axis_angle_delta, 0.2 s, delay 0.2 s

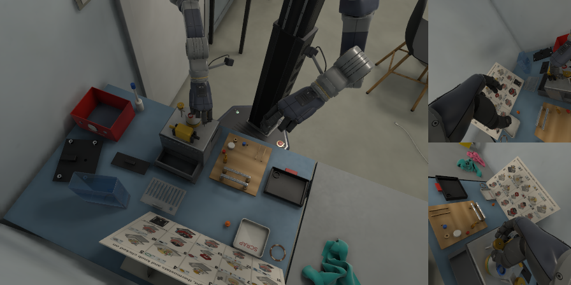R 471 16 222, 0 -1 -100, 65 76 -1, 29, tips 15 25 124, 24 69 125, 6 69 125, -10 41 66, -21 39 59. L 457 270 414, 25 -9 -97, -91 33 -26, 64, tips 15 -7 125, 24 -86 126, 7 -86 126, -10 -41 66, -21 -39 59. Base. Camera 898 404 1068, -38 -30 -88, -67 74 4

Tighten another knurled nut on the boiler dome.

right position: 0.2 -0.3 0.1; rotation: 0.01 0.01 1.00 43.0; gripper: 2.9; thumb: -0.1 0.1 0.0; index: 0.0 -0.1 0.0; middle: 0.0 0.0 0.0; ring: 0.0 0.0 0.0; little: 0.0 0.0 0.0
left position: 0.0 0.0 0.0; thumb: 0.0 0.0 0.0; index: 0.0 0.0 0.0; middle: 0.0 -0.1 0.0; ring: 0.0 0.0 -0.1; little: 0.0 0.0 0.0
base: 0.0 0.0 0.0
